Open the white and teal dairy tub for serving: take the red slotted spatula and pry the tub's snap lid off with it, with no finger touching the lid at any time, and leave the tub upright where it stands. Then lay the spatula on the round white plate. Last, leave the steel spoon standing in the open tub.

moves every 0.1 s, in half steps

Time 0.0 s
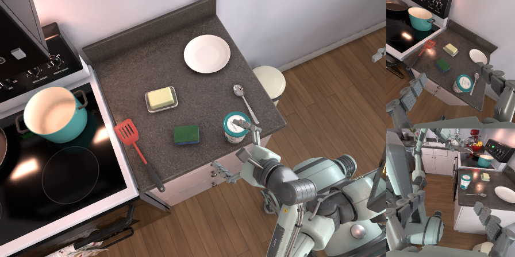C568 R627678359420542457459514590116e709729397 L511678308445557561543456579116e530700209

L500500500500500500460
R478514496 L487506509507492501460
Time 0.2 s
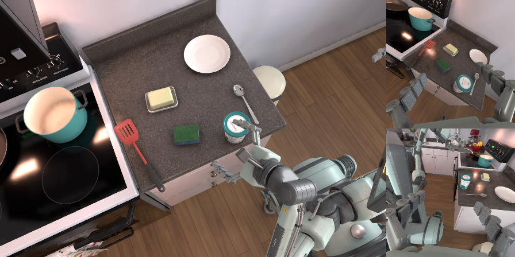C568 R627678359420542457459514590116e709729397 L511678308445557561543456579116e530700209

R441538490503500501500 L465516520516482501460
R417554487504500500500 L451522527520476503500
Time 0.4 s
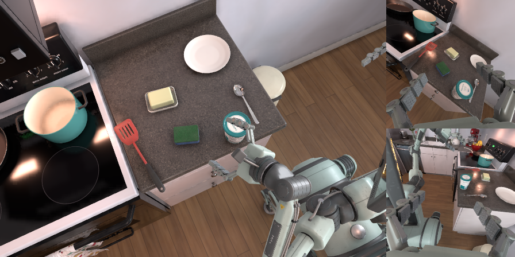C568 R619684357420543458459512590116e706731398 L506681311439552560536450579116e529702209

R414554486504500500500 L448524529521472502500
R417554487505500502500 L448526529522472504460
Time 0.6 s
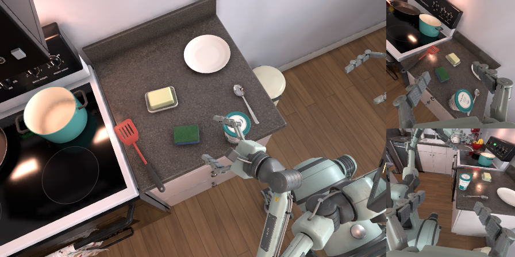C568 R611688356420544458459511590116e702733399 L501683314434548558530446579105e528703210

R418556488 L443528529522472504460
R414556490503500501500 L434532529521472505460
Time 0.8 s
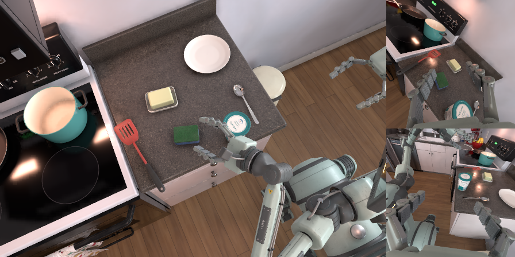C568 R600696354420544459458510590116e697736400 L493687318425540553520438576070e526703212

R416556489504500500500 L431534531519472506468
R416556489505500502500 L425540529517474507500
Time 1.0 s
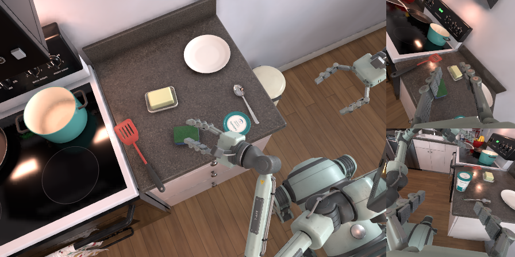C568 R590702353420545459458508590116e692738401 L485691321419535547514433573045e525702214

R415558492505500502500 L422546527514476509500
R414558495 L418550524509480509500
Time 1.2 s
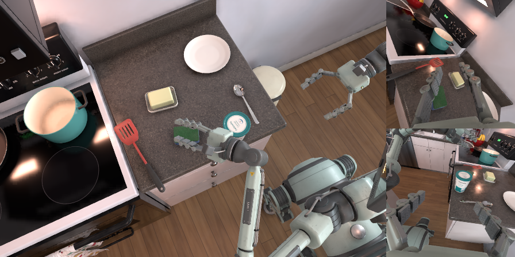C568 R581708352420545460458506590116e686740401 L476696324414530542510430571045e522703217

R414556495503500501500 L415554519503486510500
R416556494505500502500 L419554513497496513500
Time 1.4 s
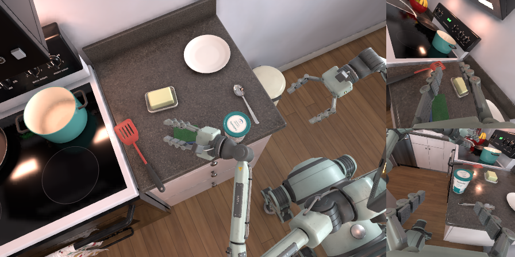C568 R571715351421546460457505590116e680743400 L467702326411527538510430571045e519705220

R415558497 L422554506491504514500
R416558498503502501500 L430552500484510513500
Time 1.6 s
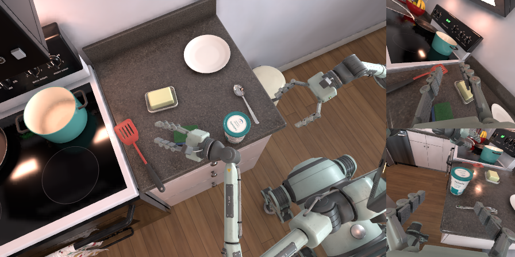C568 R562721351420546461457504590116e674745399 L458708327411524539515434574045e518707220

R416558498504502500500 L437550496478516514500
R416558498505500502500 L448542491477520512500
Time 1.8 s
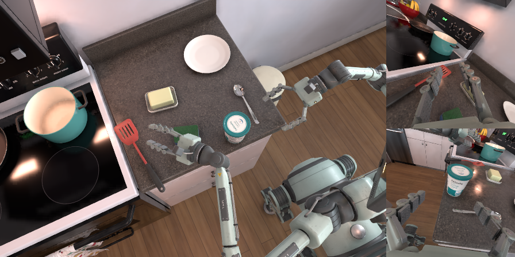C568 R553728350420547462457502590116e668747398 L452714327413523543523442578045e520706217

R416558498505500502500 L458538488477522512500
R439544500 L468532485477524512500
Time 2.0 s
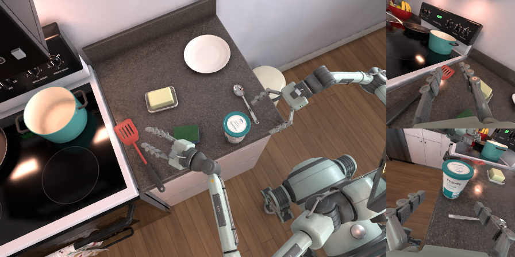C568 R544734350420547462457500590116e662750396 L448718326416523549533450580045e523704215

R473518500 L473530482476524510500
L477524482476526510500
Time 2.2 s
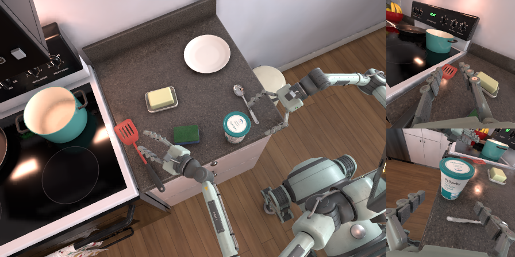C568 R542735350420547462457500590116e660751396 L445721324420524555542459581045e527701213

L481524485477526507500
R499500503 L483524484477526507500
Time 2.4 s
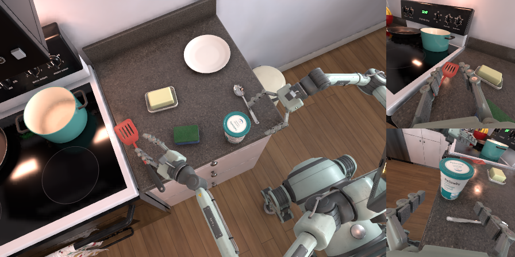C568 R542735350420547462457500590116e660751396 L443723322424526559549465580045e530696212

L486522485478526509500
L487520484480526508500
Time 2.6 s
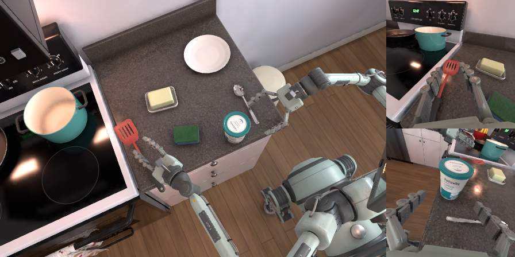C568 R542735350420547463458500591116e660751396 L441725321429529564559474577045e533691213

L487520484480526508500
L490518485480526508500
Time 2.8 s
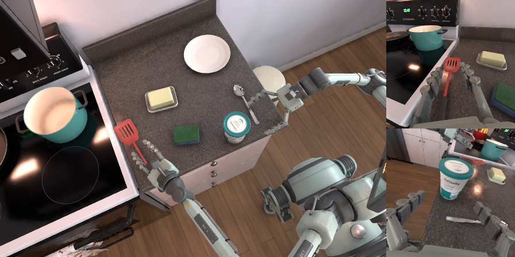C568 R542735350420547463458500591116e660751396 L440728318436533570569484571045e535684216

L492518484480528508500
L494516485480526506500
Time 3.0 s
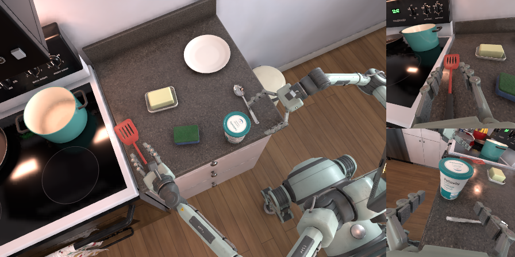C568 R542735350420547463458500591116e660751396 L439730317441536573575490565045e536679221

L495514487482522505500
L495510491487516505500
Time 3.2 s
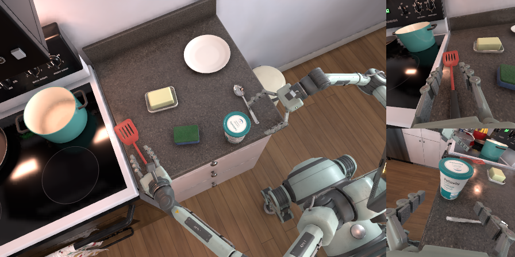C568 R542735350420547463458500591116e660751396 L438731315448541575582497558045e536675225

L496508493491510505500
L497504495495506503500
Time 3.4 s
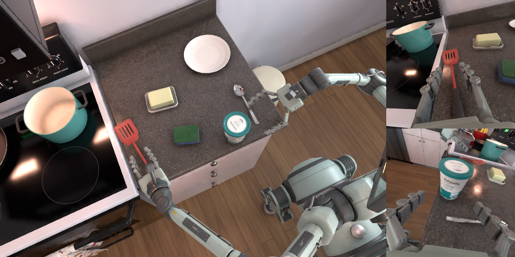C568 R542735350420547463458500591116e660751396 L438732315450542576583500555045e536675226

L499502498
hold
hold
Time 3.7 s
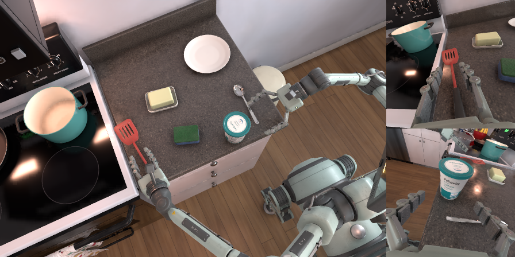C568 R542735350420547463458500591116e660751396 L438732314450542576584500555045e536674227

hold
R469508487 L491522514
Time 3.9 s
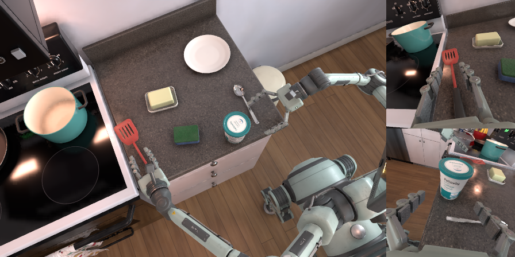C568 R541735350420547463458500591116e660751396 L438733315450542576584500555045e536674227

R439514473 L482546525
R430516469 L479556524
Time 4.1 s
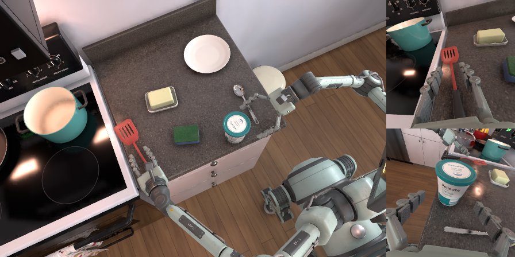C568 R533737347420547462457500590116e654750394 L435739318450543576584500555045e531678227

R436510472 L486544521
R446506474 L492532515e475526504
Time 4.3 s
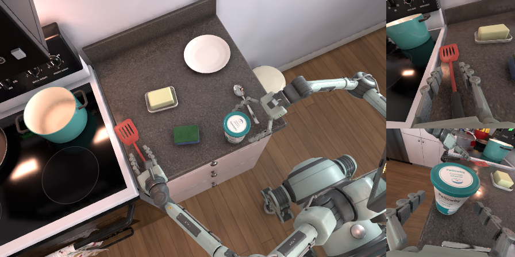C568 R527738344420547462457500590116e648749391 L434743320450542576584500555045e528683227

R452504477 L492530511
R473502487 L496516505500498500500
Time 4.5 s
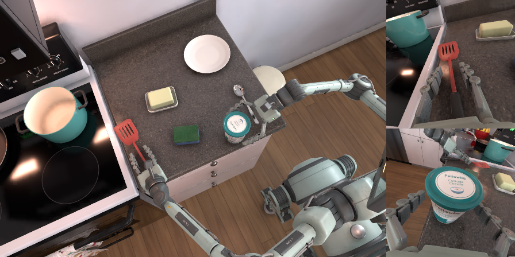C568 R522738341420547462457500590116e643748389 L433746321450542576584500555045e525685228

hold
hold
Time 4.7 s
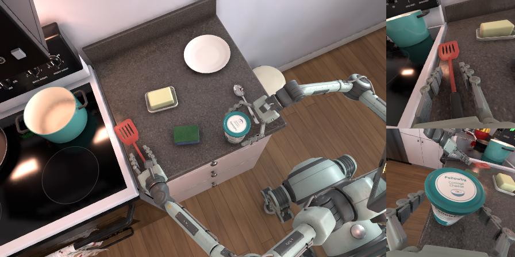C568 R522738341420547462457500591116e642748389 L433746321450542575583500555045e525685227

L500500500
hold
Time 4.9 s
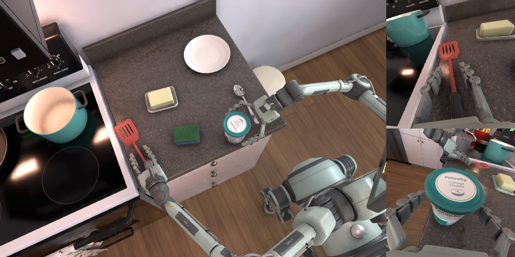C568 R522738341420547463458500591116e642748389 L433746321450542575583500555045e525685227

hold
R500500500500500500461 L500500500500500500460
L500500500500500500460
L500500500500500500460
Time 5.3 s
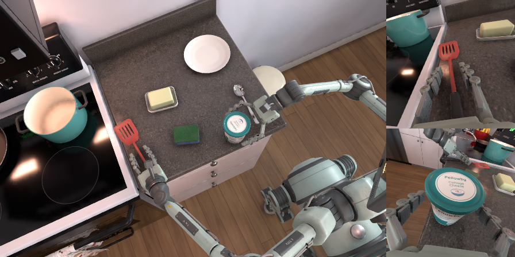C568 R522738341420547463458500591116e642748389 L433746321450542575583500555045e525685227

hold
L500500500500500500460
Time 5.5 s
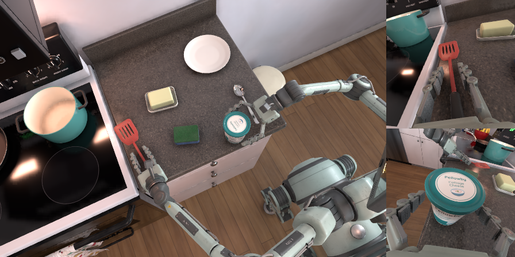C568 R522738341420547463458500591113e642748389 L433746321450542575583500555032e525685227

L500500500500500500468
hold
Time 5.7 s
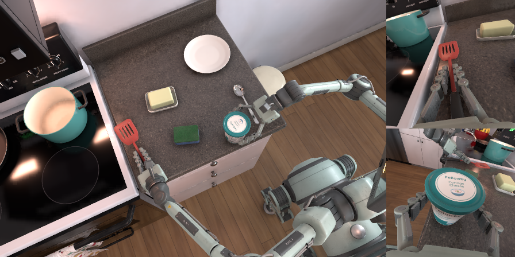C568 R522738341420547463458500591090e642748389 L433746321450542575583500555009e525685227

hold
hold
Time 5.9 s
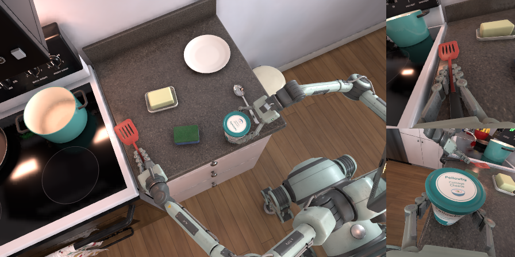C568 R522738341420547463458500591081e642748389 L433746321450542575583500555008e525685227

hold
L501482497
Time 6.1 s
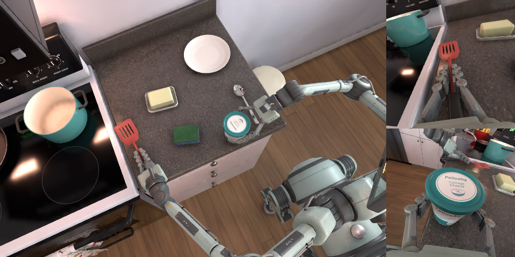C568 R522738341420547463458500591081e642748389 L433746321450542575583500555008e525685227

L502454490500502500500
L507430478499504498500
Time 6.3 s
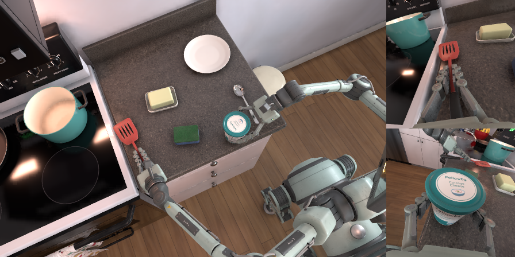C568 R522738341420547463458500591081e643748389 L433742320450542576584500555008e527682228

L509420466497506499500
L515420454497508499500e550444515
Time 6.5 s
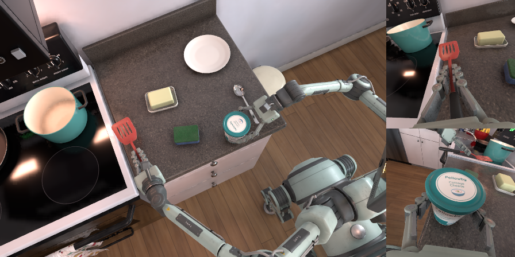C568 R522738341420547463458500591081e642748389 L435733316452543576585500553008e532675230

L521418444497510499500
L531418442497512499500e552470482
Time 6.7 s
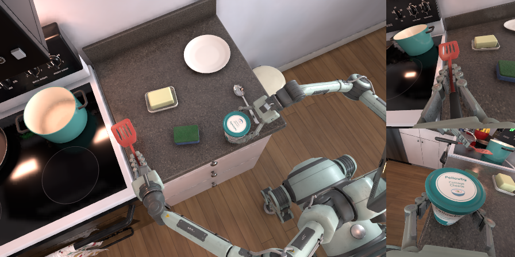C568 R522738341420547463458500591081e642748389 L437724310455544578587500550008e539669231

L540422441497512499500e551488458
L551432442497512499500e551500447
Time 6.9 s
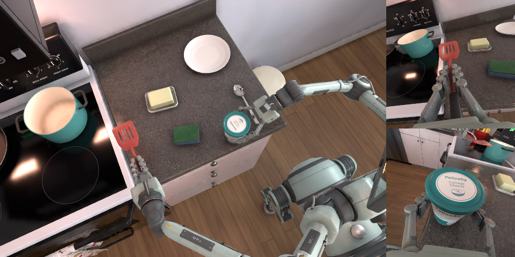C568 R522738341420547462457500591081e642748389 L441715304459545579589501546008e544668227

L561440444496514497500e552510439
L573448449496514497500e553518437
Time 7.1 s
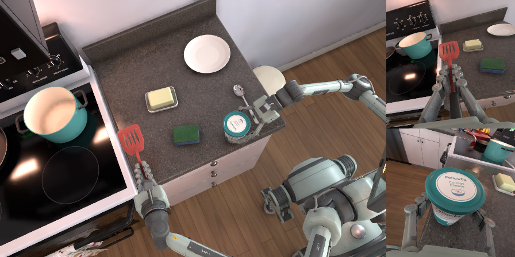C568 R522738341420547462457500590081e642748389 L448708297463546581591501541008e550668220

L582460453496514497500e553538423
L592472460497514499500e548562410
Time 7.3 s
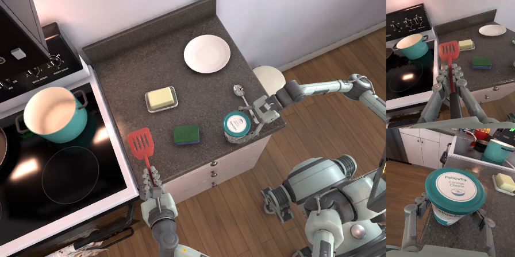C568 R522738341420547462457500590081e642748389 L457703292467548581593501537008e557672212

L597484466497514499500e542582406
L602496475496514497500e535594415
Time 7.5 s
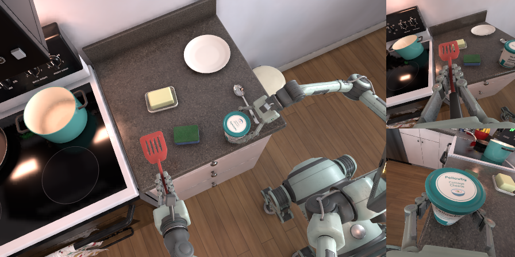C568 R522738341420547462457500590081e642748389 L465702289470548582594501534008e562680201

L605506482496514497500e528600427
L606514488497514499500e522606437
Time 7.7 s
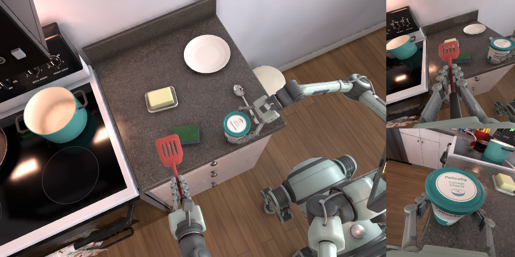C568 R522738341420547462457500590081e642748389 L479702285475550583596500529008e566691193

L605520491497514499500e518608448
L605526495497512499500e513608460
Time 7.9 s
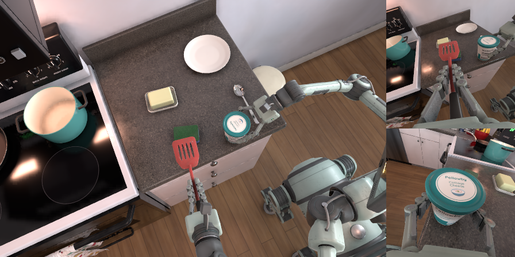C568 R522738341420547462457500590081e642748389 L488703284478550583597501526008e569703187

L606532500497512499500e509610469
L605536502497512499500e506612477
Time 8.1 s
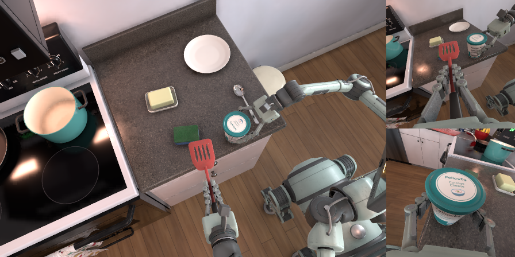C568 R522738341420547462457500590081e642748389 L503708284482551584598501521008e571715183

L601538504496512497500e497612486
Re500500500 L595538505496510497500e494602496
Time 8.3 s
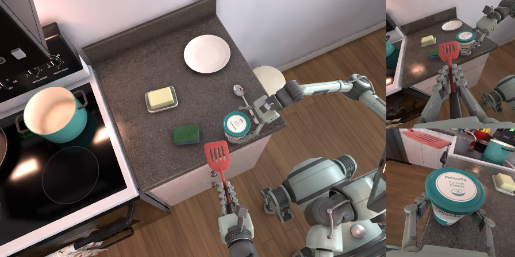C568 R522738341420547462457500590081e643748389 L514712284485552584598500518008e572728181

L584534506497508499500e492592502
L566528506498508501500e492568506
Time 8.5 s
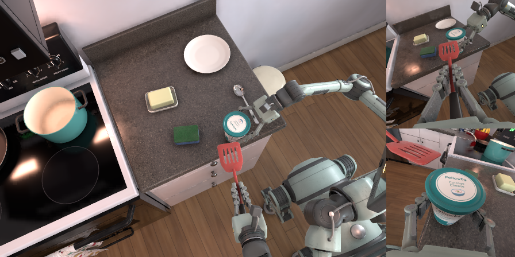C568 R522738341420547462457500590081e642748389 L523716284487553584599500516008e572738181

L543518505e492544506
L524508503e492520506
